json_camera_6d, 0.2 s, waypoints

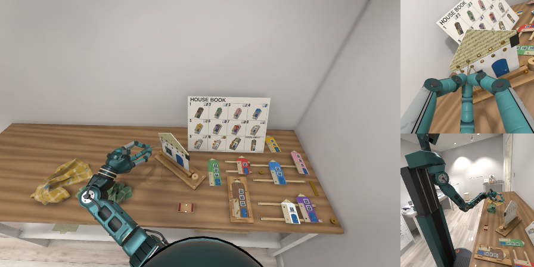R -220 66 695, 60 -32 74, 21 95 24, 0, tips 0 -9 153, 7 4 152, -6 3 152. Base. Camera 755, 0 -69 -72
{"arm": {"position": [-0.220, 0.066, 0.695], "rotation": [0.774, -0.010, -0.633, 0.211, 0.947, 0.243], "gripper": 0.000, "thumb": [0.000, -0.009, 0.153], "index": [0.007, 0.004, 0.152], "middle": [-0.006, 0.003, 0.152]}, "base": [0.000, 0.000, 0.000]}

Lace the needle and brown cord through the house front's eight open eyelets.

{"arm": {"position": [-0.274, 0.079, 0.581], "rotation": [0.816, -0.026, -0.578, 0.225, 0.934, 0.277], "gripper": 0.001, "thumb": [0.000, -0.003, 0.150], "index": [-0.002, -0.001, 0.146], "middle": [0.001, -0.001, 0.147]}, "base": [0.000, 0.000, 0.000]}
